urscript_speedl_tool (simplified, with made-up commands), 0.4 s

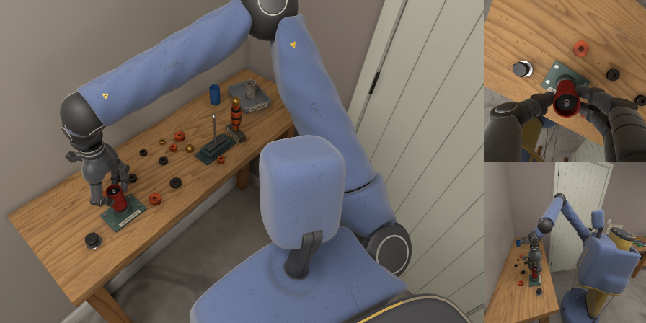R -357 772 552, 0 100 1, 24 -1 97, 32, tips 0 -28 176, 15 27 177, -15 27 178. Base. Camera 881, 1 75 66, 100 -2 0

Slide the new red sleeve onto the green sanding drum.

speedl(in_tool([-0.001, -0.002, 0.029, 0.00, 0.00, 0.00]), a=5)
rq_move(226)
set_thumb([0.000, 0.000, 0.000])
set_index([0.000, 0.000, 0.000])
set_middle([0.000, 0.000, 0.000])
set_base([0.000, 0.000, 0.000])
